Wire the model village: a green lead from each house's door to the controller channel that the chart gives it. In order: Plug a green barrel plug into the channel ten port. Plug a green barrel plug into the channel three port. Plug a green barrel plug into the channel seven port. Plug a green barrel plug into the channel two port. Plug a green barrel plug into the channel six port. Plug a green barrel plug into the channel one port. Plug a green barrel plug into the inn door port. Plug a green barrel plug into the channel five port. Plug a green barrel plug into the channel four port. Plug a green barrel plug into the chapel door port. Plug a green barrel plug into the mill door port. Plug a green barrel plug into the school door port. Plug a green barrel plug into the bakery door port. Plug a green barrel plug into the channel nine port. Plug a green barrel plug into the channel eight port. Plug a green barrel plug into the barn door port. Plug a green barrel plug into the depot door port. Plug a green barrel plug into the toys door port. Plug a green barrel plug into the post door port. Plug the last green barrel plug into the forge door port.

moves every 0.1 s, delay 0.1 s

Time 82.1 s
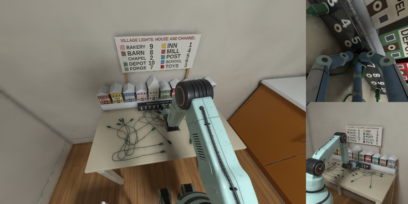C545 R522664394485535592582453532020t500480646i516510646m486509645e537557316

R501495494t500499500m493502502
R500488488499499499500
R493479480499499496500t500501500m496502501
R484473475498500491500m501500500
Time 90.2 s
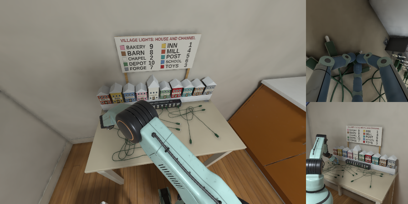C545 R449668369520577561590461519005t500488645i505503642m489508645e490563293

R500500499t500508496i496498498m510491494
R500495499t500510495i495498498m511489493
R500489498t500508496i497499499m509490494
R500483497t500507497i500500501m507491495
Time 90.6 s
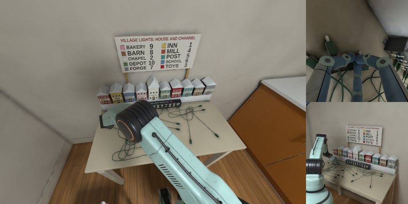C545 R449666368520577561590461519004t500488645i504502641m489508645e491562292

R500480497i501501501
R500486498t500506496i502501501m506491495
Rt500506497i502501501m505491496
hold
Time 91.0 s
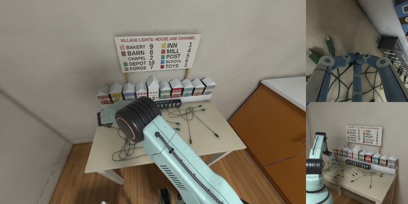C545 R449661367520577561590461519006t500487645i505503642m488507645e492557291

hold
Rt500507496i497498498
hold
Ri498499499
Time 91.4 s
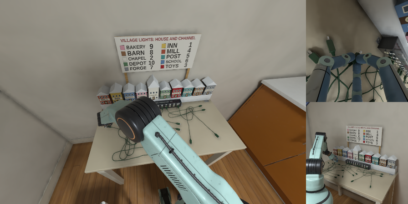C545 R449661367520577561590461519005t500487645i504502642m488507645e492558291

hold
R501495500t500512494i495497497m512489492
R502489500501500500500i494496496m512488491
R508484499505497499500t500513494i493496496m513488491
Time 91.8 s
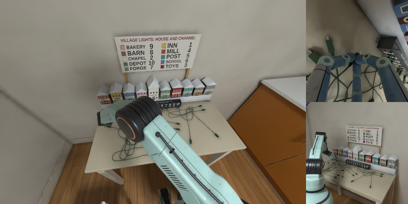C545 R450658367520576561590461519004t500487645i503502641m488507645e493556290

R517481499510495497500i495497497
R526484499514492495500t500513493m513487491
R533490500516489495500t500515492i495496496m515486489
R537498502515487497500t500517490i492495494m517485487
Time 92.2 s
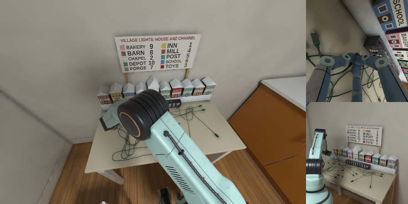C545 R460651368515562577585452521003t500487646i502501641m488506645e498547288

R538504505512486500500t500515492i495496497m514486490
R536510508508487503500t500513493i497497499m512487491
R533517512505488506500i498498499
R525521515503491506500m512486491
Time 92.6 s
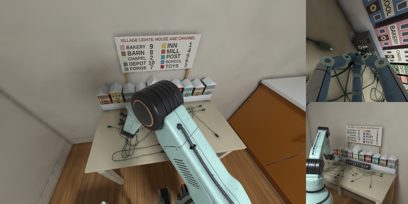C545 R475655372496551586582453531002t500487646i501501641m488506645e507545294

R517523517501495505500t499515491i496497497m514485489
R509520515501498503500t499514492i498497498m513486490
R503514512i499498499
R500507506t499514492
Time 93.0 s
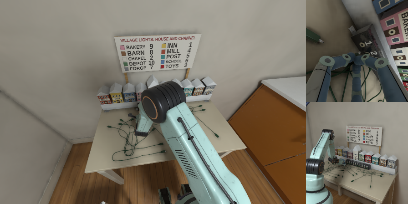C545 R480663378490549587583456534002t500487646i501501640m488506645e509552301

R500503502t499514492
Rt500513493i494497496m517491490
hold
hold
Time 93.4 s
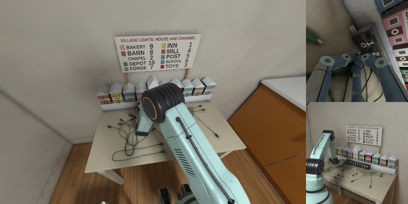C545 R480664378490549587583456534002t500488646i501501640m489507645e509552302

hold
R499498508493503500500
R497497515488505499500
R497497515489504499500t500514493i493496495m517489489
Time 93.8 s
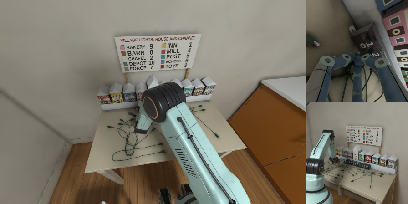C545 R479664382494556582584459535002t500488645i501501640m489508645e510551301

R497498512493502500500t500516491i491495493m519488487
R498498509t500513493i494496496m515490490
R499500507499500500500
R499500507
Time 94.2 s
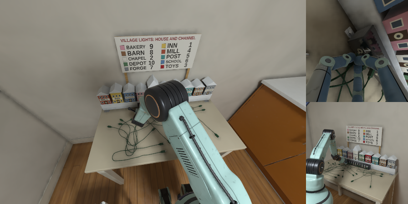C545 R479663386496562579585461536002t500488645i501501640m490508645e511551302

R499500508
R499501509t500514492i492495494m517488488
R499502510t500516491i491494494m520487487
R499502510t500518490i489493492m522485485
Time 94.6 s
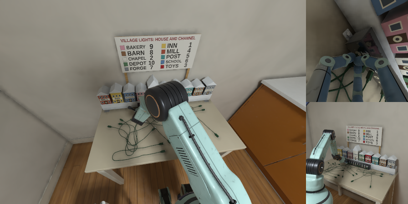C545 R478663388495562578585461536001t500489645i500501639m491509645e511551303

R499503509i491494494m520484485
R499502506i490493492m517482485
Rm517481485
hold
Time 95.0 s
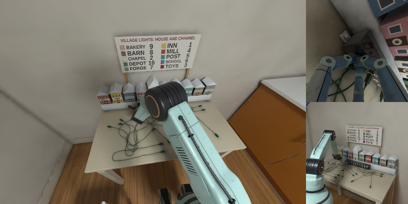C545 R478663390496562579585461536000t500490645i498500639m494510644e512552303

Rm518483485
Rt500513493i493495494m515488489
R501501500t500503499i503501502m503495498
R501500498t500491502i514508506m491502502
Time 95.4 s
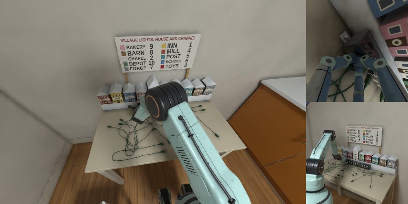C545 R478663390496562579585461536000t500490645i499500639m494510644e512552303

Rt500489501i518510506m489503502
R500500499i517509506m489502502
R500500500i514508505m490501502
R501500500i514507505m491500501
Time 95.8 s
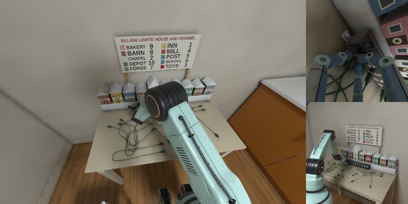C545 R478663389496562579585461536018t500479646i509506643m484511646e512552303

R502499494503499500500t500499501i516508506m493500501
R503498486506497500500i516508505
R504498479509496501500i513507504
R504498476509496501500i502501500m499500500
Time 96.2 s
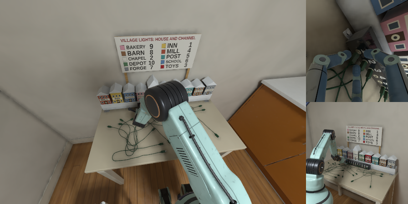C545 R479662383492555583584458536034t500478647i525514648m478511647e511550302

R502498480506497501500i495498499m502500500
R501498487i493497499m503500500
R501499494i495497499
hold
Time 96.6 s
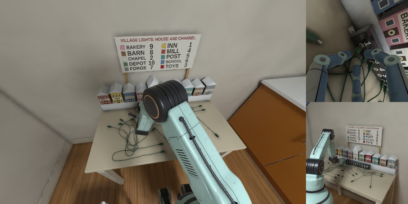C545 R480661377489550586583457536029t500478647i520512647m480511647e511549300

hold
R500505506m501500500
R500510512
R500511515
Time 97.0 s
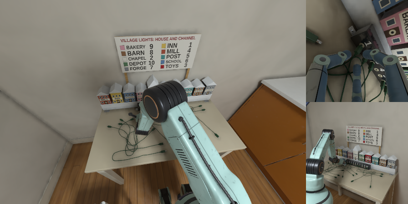C545 R480663380489550586583457536028t500478647i519511647m481511647e510552302

R500510512
R500508508
R500506506
hold
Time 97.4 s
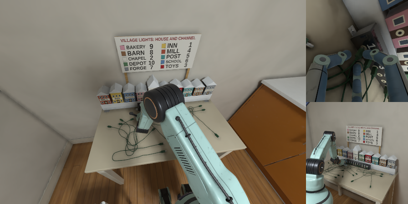C545 R480667384489550586583457536028t500478647i519511647m481511647e510556304

hold
Rm499500500
hold
Rt500506500i495497500m504497500
hold
Rt500506500i495497500m504497500
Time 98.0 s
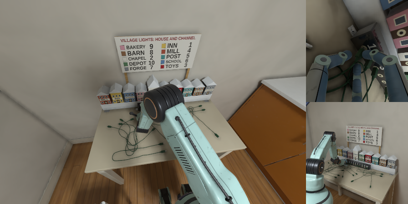C545 R480667384489550586583457536021t500482647i516509647m484509647e510556304

Rt500506500i494497500m505497500
Rt500506500i499500500m505498500
Rt500501499i500500499m505498500
Rm505497500
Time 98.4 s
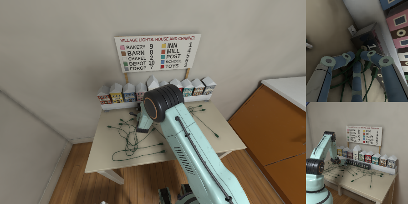C545 R480667384489550586583457536013t500486648i515509648m489507647e510556305

Rm505497500
Rt500501499i499499499m501499499
Rt500507497i492495496m508496495
Rm507496495
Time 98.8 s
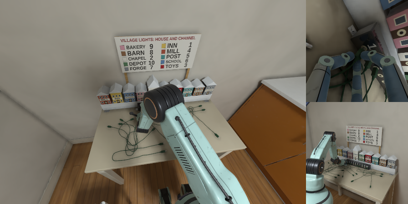C545 R480667384489550586583457536011t500486646i515508646m491505647e510556305

hold
hold
Ri493496497
hold
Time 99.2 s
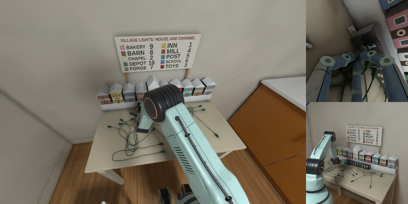C545 R480667384489550586583457536009t500488646i514508646m492504646e510556305

hold
R499500501
R497495501
R495491501m506498497
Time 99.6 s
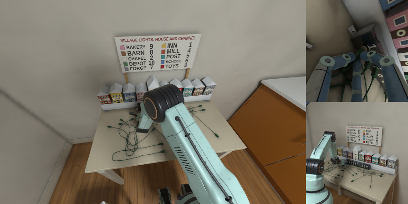C545 R479666384489550586583457536008t500488646i512507646m492504646e510555304

R496493503
R498497505
R499500507501499500500
R500501508
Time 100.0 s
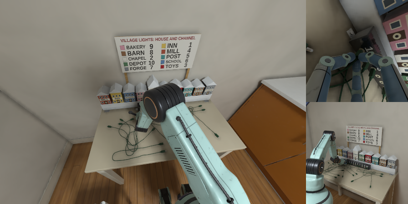C545 R478665384489551586583457536006t500487646i510506645m491503645e510554304

R500501509
R500502510
R500501510
hold
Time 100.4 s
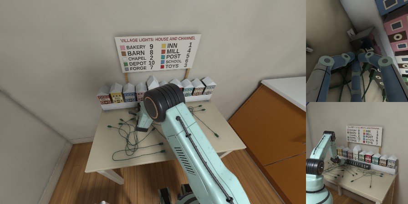C545 R478665385488551586582457537007t500486646i510505644m491502645e510555305

hold
R503497506
R505494502
R504495501
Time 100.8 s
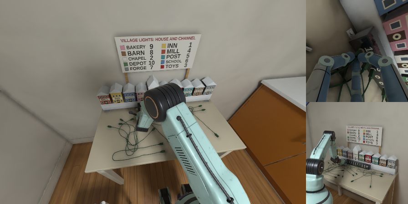C545 R479664384488550586582457537006t500486646i510505644m492503645e511553304

hold
R501500504
R500500506
R500500507
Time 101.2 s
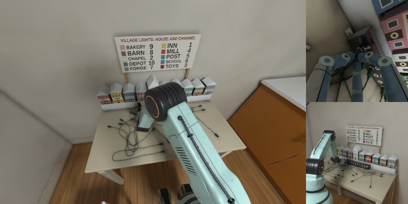C545 R479664384488550586582457537005t500486646i509505644m494503645e511553304

R499501509
R499502510
R499502511
hold
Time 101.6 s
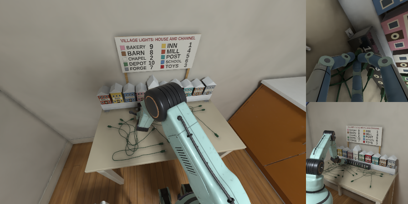C545 R479664385488551585582457537005t500486646i509505644m493503645e511554304

hold
R501501507
R501502505
hold
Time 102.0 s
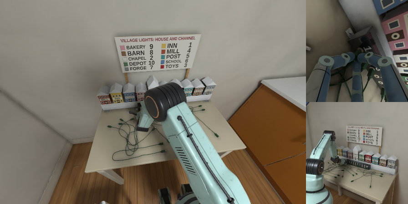C545 R479664384488550586582457537005t500486646i509505644m493503645e511554304

R501503506
R501502508
R500502509
R500502509
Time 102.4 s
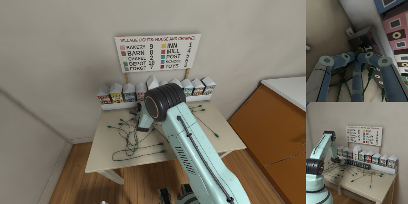C545 R479665385488550586582457536005t500486646i509505644m493504645e511554305

R500502508
hold
hold
R500500503t500505498i499499499m503498498
R500500500t500500499i503501501m498501500
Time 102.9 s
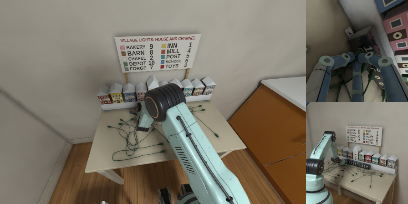C545 R479665385489550586582457536005t500486646i509506644m493504645e511555305

R500500499t500495500i507504502m492505501
R500500499t500494501i508504503m490506502
Rt500494501i506503502
R501499498t500497501m494503502
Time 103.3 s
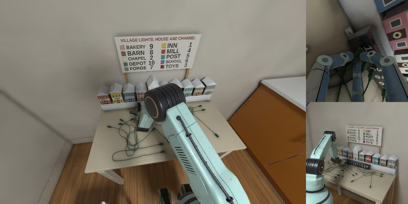C545 R479665385489550586583457536018t500482646i515509646m486508646e511555304

R501495495t500499500m495502501
R500490490499499500500m496502501
R497482482498496499500m498501500
R493474475497493499500m501500500
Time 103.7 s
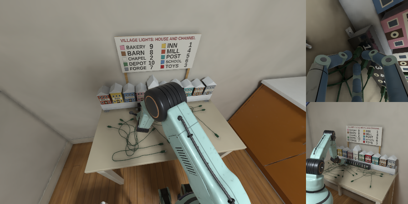C545 R479662381487551585582457538025t500480647i517510647m481510647e512549301

R483470471495487499500
R472469470494482498500
R461473472494477496500
R453482477494474495500
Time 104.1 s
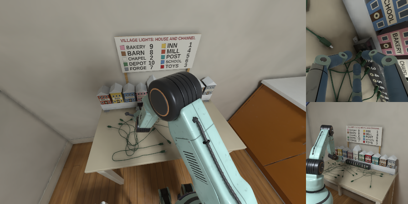C545 R470649369471557577570458557024t500480647i517510647m482510647e516535291

R451495485494475493500
R453506491495477492500
R463515497496482493500
R476521501497489495500
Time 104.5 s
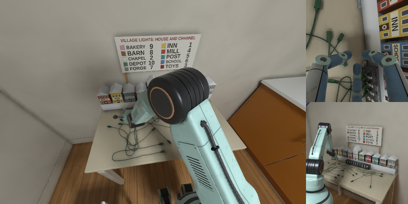C545 R449649362454566559542457580024t500480647i517510647m483510647e513537291

R486519502
R493514502499498499500
R497507501
hold
